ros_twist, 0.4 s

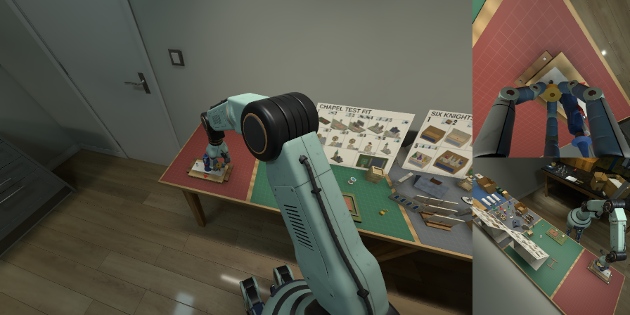R 545 129 77, -1 0 -100, 23 97 0, 24, tips 0 -18 146, 17 11 146, -18 12 146. Base. Camera 51 188 656, 66 -19 -73, -28 -96 0

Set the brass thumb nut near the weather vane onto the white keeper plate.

twist: {linear: {x: 0.002, y: -0.004, z: -0.014}, angular: {x: 0.00, y: 0.00, z: 0.00}}
gripper: {position: 0.009}
thumb: {thumb_x: 0.000, thumb_y: 0.000, thumb_z: 0.000}
index: {index_x: 0.000, index_y: 0.000, index_z: 0.000}
middle: {middle_x: 0.000, middle_y: 0.000, middle_z: 0.000}
cmd_vel: {linear: {x: 0.000, y: 0.000}, angular: {z: 0.000}}
